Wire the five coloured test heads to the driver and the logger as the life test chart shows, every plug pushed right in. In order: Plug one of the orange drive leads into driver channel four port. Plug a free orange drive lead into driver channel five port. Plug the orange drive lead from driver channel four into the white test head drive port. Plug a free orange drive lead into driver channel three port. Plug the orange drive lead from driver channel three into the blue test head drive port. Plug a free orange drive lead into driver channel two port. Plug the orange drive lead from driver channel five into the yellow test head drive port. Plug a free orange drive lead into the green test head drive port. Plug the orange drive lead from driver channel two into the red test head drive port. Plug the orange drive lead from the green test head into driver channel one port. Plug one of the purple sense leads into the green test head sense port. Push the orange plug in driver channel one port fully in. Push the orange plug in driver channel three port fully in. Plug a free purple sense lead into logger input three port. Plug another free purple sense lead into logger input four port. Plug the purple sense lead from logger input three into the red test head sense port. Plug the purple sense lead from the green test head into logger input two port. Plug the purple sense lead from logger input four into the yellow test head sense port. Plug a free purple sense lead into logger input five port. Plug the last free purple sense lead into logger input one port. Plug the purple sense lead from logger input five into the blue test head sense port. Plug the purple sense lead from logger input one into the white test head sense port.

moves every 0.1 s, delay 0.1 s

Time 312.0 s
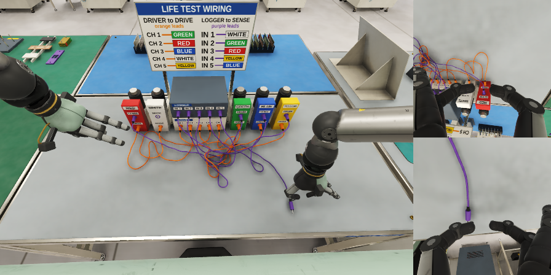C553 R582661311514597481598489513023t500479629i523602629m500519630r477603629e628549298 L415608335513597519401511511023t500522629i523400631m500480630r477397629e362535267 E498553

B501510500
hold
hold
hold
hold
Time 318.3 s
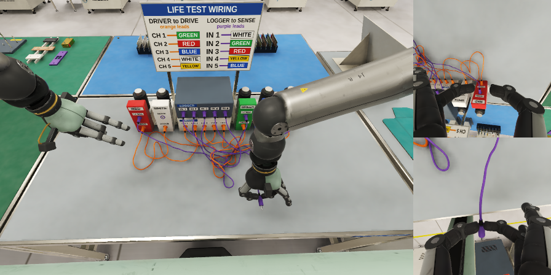C553 R535642304512597480599488501006t500486629i523578645m500509630r477578645e593537320 L415608335512597519401510511023t500522629i523400631m500480630r477397629e359535267 E498553

R465498517500529498500t500516489m500476482
R470499516499530498500
R471499516499530497500e482504506
R471499516499529497500e481496506
R470498516499529498500e483499505
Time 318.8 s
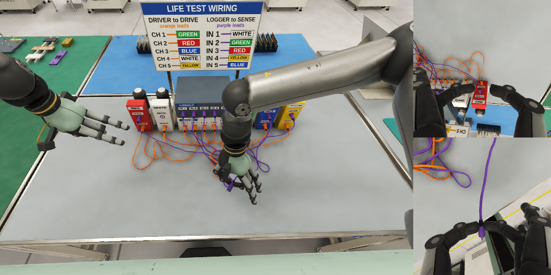C553 R516641314504596473584482449006t500486629i523577645m500510630r477577646e580540325 L415607335512597519401510511023t500522629i523400631m500480630r477397629e358535267 E498553

R470498516498530498500e485506504
R470500516498531498500
R471500516498530499500
R471499517498529499500
R472499517497529499500
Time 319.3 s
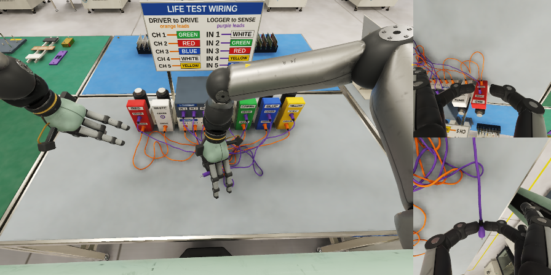C553 R498641323491595470542476412006t500486629i523577645m500510630r477577646e572544327 L415608335512597519401510511023t500522629i523400631m500480630r477397629e359535267 E498553

R471499517497530499500
R471500516498530500500
R472500517498530500500
R472500518497530501500
R472500518497530501500
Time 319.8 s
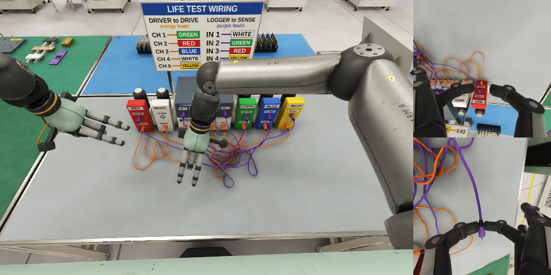C553 R481641333476593474488470405006t500486629i523577645m500510630r477577646e567551328 L415608335512597519401510511023t500522629i523400631m500480630r477397629e359535267 E498553

R472500518498530501500
R472500518498529502500e489511501
R473501519498529502500
R474502521498530502500
R474503521498530502500
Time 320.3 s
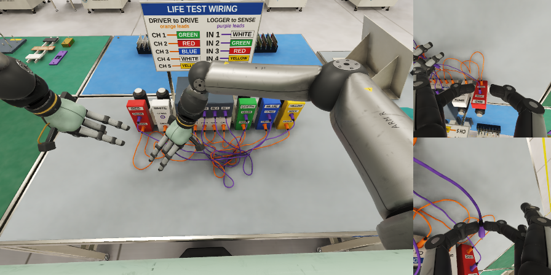C553 R465642344462592487440465429006t500486629i523577645m500510630r477577646e561559329 L415608335512597519401510511023t500522629i523400631m500480630r477397629e359535267 E498553

R476503523499530503500
R479505525500530503500
R484508528499530503500
R486510534499527503500
R489511539500523502500
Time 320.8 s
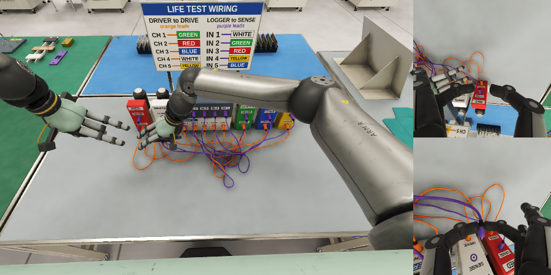C553 R453645360456589507413459473006t500486629i523577645m500510630r477577646e554567328 L415608335512597519401510511023t500522629i523400631m500480630r477397629e359535267 E498553

R491509537501515502500
R495505530501507501500
R498501520
R500499512t500515490m500478485
R501499505t500513491m500480487
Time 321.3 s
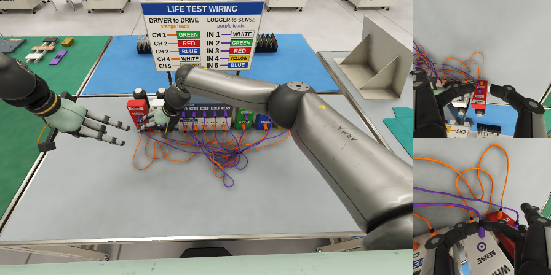C553 R449649376456589515410458490006t500486629i523577645m500510630r477577646e543569326 L415608335512597519401510511023t500522629i523400631m500480630r477397629e359535266 E498553

Rt500510494i500498501m500485492r500498501
R501498499501500500500t500508495m500489494
Ri500499501r500499500
Ri500501500r500501499
hold
hold
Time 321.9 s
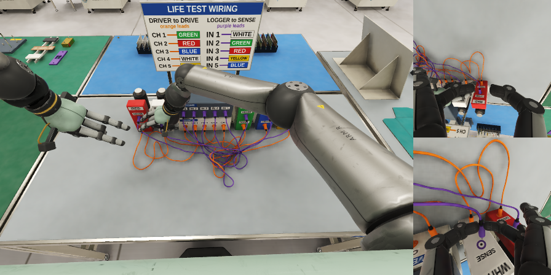C553 R449649377456589516410458490006t500486629i523577646m500510631r477576646e542569326 L415608335512597519401510511023t500522629i523400631m500480630r477397629e359535267 E498553

hold
R502499498
hold
R502499498
hold
hold
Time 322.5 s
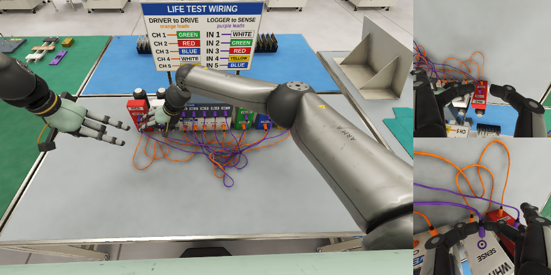C553 R449649377456589516410458490006t500486629i523577646m500510631r477577645e542569326 L415608335512597519401510511023t500522629i523400631m500480630r477397629e359535266 E498553

hold
R500499502498501500500
R500499505497503500500
R500498506497503500500
R500498507497502500500
R500498506
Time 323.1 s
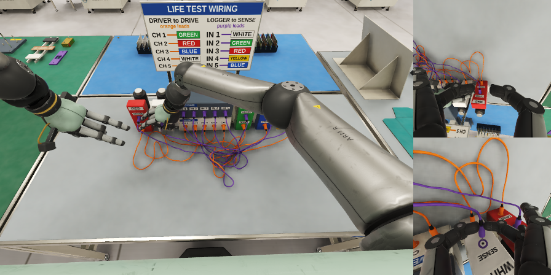C553 R449649379457589514410457494006t500486629i523577646m500510631r477577645e539569325 L415608335512597519401510511023t500522629i523400631m500480630r477397629e359535266 E498553

R501499505500501500500
R502499504
R501499504
R501499504
R501499504
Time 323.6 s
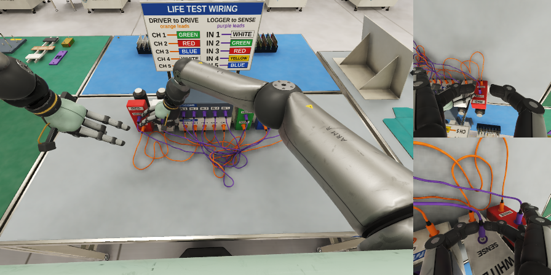C553 R449649383457589513410457496006t500486629i523577646m500510631r477577645e534568324 L415608335512597519401510511023t500522629i523400631m500480630r477397629e359535267 E498553

R501498505501498500500
R502498507503495499500t500509494i500501499m500486492r500501500
R501498508503494499500t500511493m500484490
R501498509503495500500t500513492m500481488
R501497508t500514490m500479486
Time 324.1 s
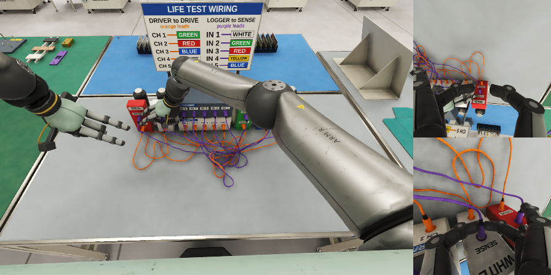C553 R448649386458590512410459489006t500486629i523577645m500509631r477578645e529566323 L415608335512597519401510511023t500522629i523400631m500480630r477397629e359535267 E498553

R502497507502499500500t500516489m500477484
Rt500516488m500476483
hold
R502497503t500516489m500476481
R502497500
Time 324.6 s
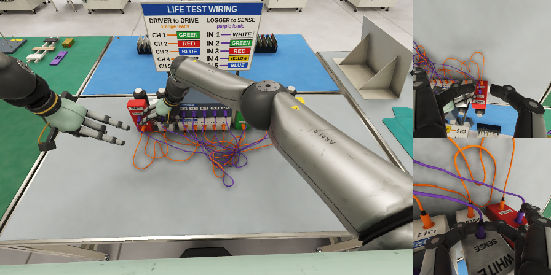C553 R448649387457590513410459486006t500486629i523578645m500509630r477578645e527566323 L415608336512597519401510511023t500522629i523400631m500480630r477397629e359535268 E498553

R502498498
R501497497
R501497496
hold
R501498497
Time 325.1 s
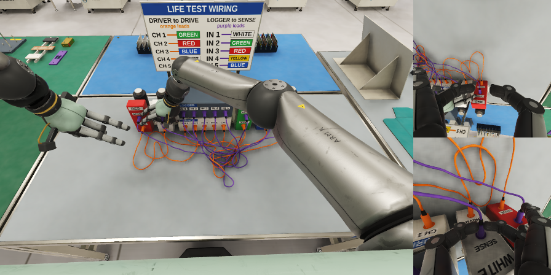C553 R449649386457589514410459486006t500486629i523578645m500509630r477578645e531566323 L415608335512597519401510511023t500522629i523400631m500480630r477397629e359535266 E498553

hold
Rt500512492m500481487
Rt500504497m500493496
Rt500499500m500499500
Rm500501500
R501499498500500500500t500499500
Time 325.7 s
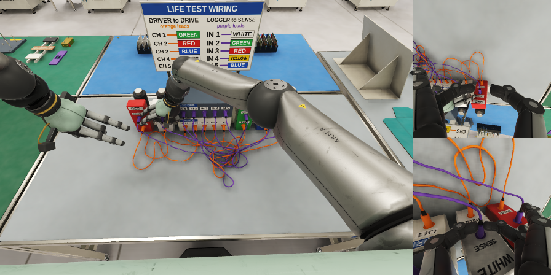C553 R449649386457589514410459486007t500484629i523578645m500509631r477578645e531566323 L415608335512597519401510511023t500522629i523400631m500480630r477397629e359535266 E498553

R502499498m500501500
Rt500497500i500502499m500504500r500502499
Rt500494500i500509495m500509500r500509495
Rt500491500i500514493m500509499r500515491
Rt500495500i500518489m500506500r500517490
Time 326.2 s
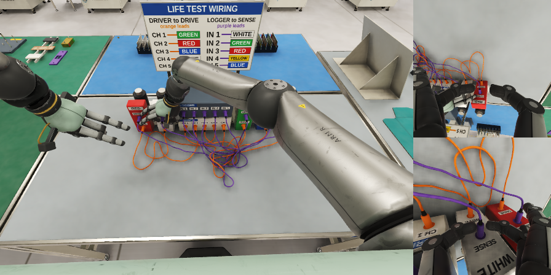C553 R449648386457589513410459486017t500480629i523582642m500516631r477582643e531566323 L415608335512597519401510511023t500522629i523400631m500480630r477397629e359535266 E498553

Rt500499500i500514491r500515490
Ri500510492r500511492
R502498497t500502500i500507495
R504494493r500504497
R507489487
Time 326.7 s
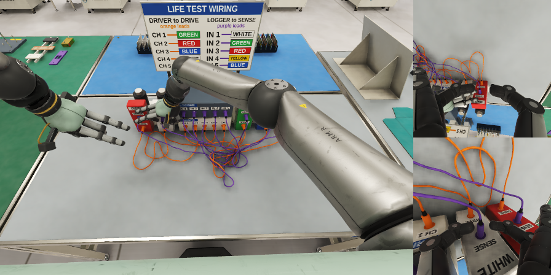C553 R449648385457589513410459486024t500478629i523601630m500519631r477601630e531566324 L415608335512597519401511511023t500522629i523400631m500480630r477397629e359535267 E498553

R512484476
R517480466
R522482456r500501499
R527486449500500499500
R538489454500500497500i500500499e546498499
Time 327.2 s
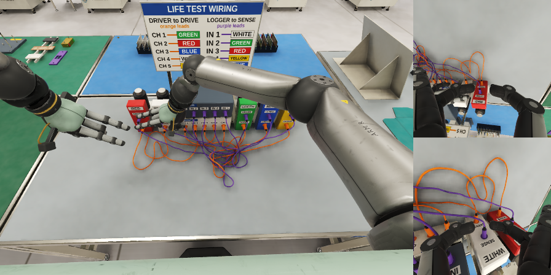C553 R457640368457589514410459486023t500479629i523602630m500519631r477601630e553567327 L415608335513597519401511511023t500522629i523400631m500480630r477397629e359535266 E498553

R550490462500499496500t500499500m500501500r500502498
R557492471499499495500t500495500i500501499m500505500
R559493476499500495500t500492500m500508500
R561493480500500495500t500489501m500511500
R561492482500500495500t500488504m500512504
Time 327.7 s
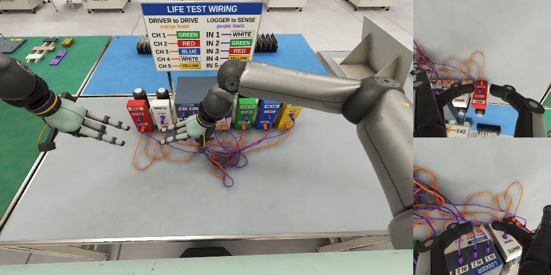C553 R486635351464592515407466485033t500474629i523603629m500525631r477601631e580565325 L415608335513597519401511511023t500522629i523400631m500480630r477397629e358535266 E498553

R561493483500500495500e546489481
R563493484500500495500t500494503e549477477
R562493486500500495500e546476474
R562493487500500495500
R563494487499500495500
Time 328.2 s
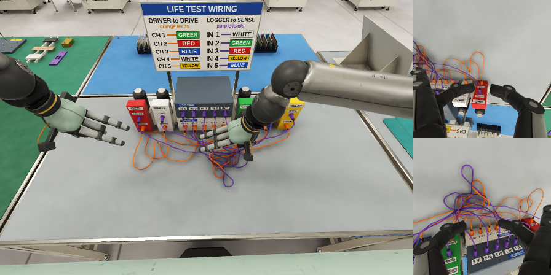C553 R519631343472595517404475485054t500463633i523603629m500535635r477601631e607557313 L415608335513597519401511511023t500522629i523400631m500480630r477397629e358535267 E498553

R563494488500499495500
R563495488500499495500
R563495487500500496500
R562495487500501496500
R562496487501500495500
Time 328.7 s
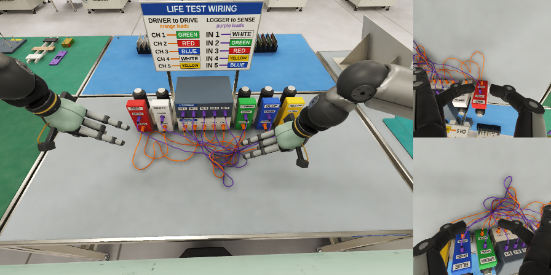C553 R554628337480596518403483485054t500463634i523603629m500535635r477601631e629553290 L415608335512597519401511511023t500522629i523400631m500480630r477397629e358535267 E498553

R561498488501500495500
R560501488500500496500
R555504489
R547507491
R532509494
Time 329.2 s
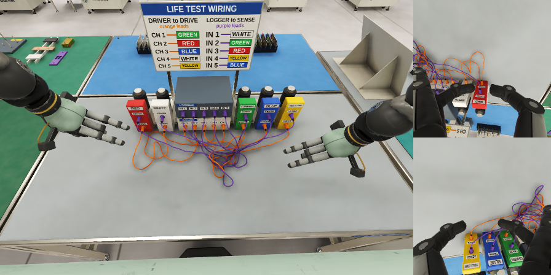C553 R586629332486597518402488484054t500463634i523603629m500535635r477601631e641552263 L415607336512597519401510511023t500522629i523400631m500480630r477397629e358535267 E498553

R518510496
R507507498
hold
hold
hold
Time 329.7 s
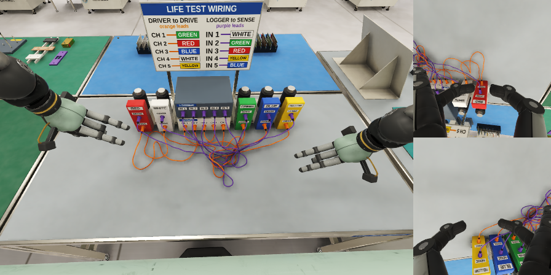C553 R594633330486597518402489484054t500463634i523603629m500535635r477601631e642552256 L415608336512597519401510511023t500522629i523400631m500480630r477397629e358535267 E498553

hold
hold
hold
R498499500
hold
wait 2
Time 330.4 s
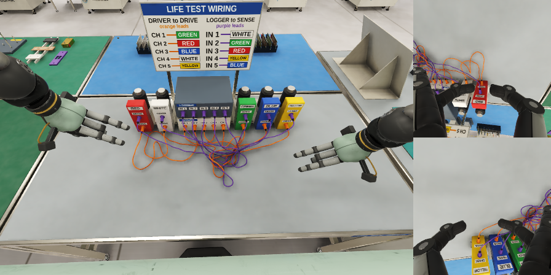C553 R593633331486597518402489485054t500463634i523603629m500535635r477601631e642552256 L415608336512597519401510511023t500522629i523400631m500480630r477397629e358535267 E498553

hold
hold
hold
hold
hold
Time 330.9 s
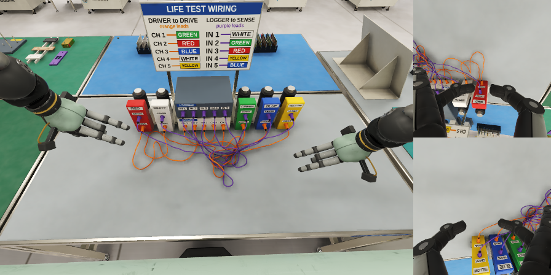C553 R593633331486597518402489485054t500463634i523603629m500535635r477601631e642552256 L415608336512597519401510511023t500522629i523400631m500480630r477397629e358535267 E498553

hold
hold
hold
hold
hold
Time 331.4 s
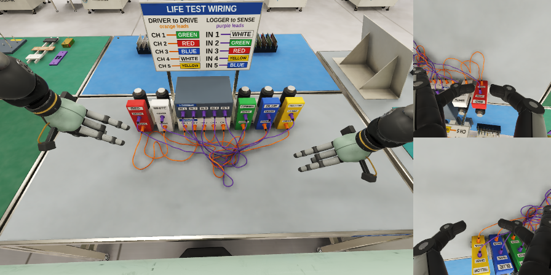C553 R593633331486597518402489485054t500463634i523603629m500535635r477601631e642552256 L415608336512597519401510511023t500522629i523400631m500480630r477397629e358535267 E498553

done
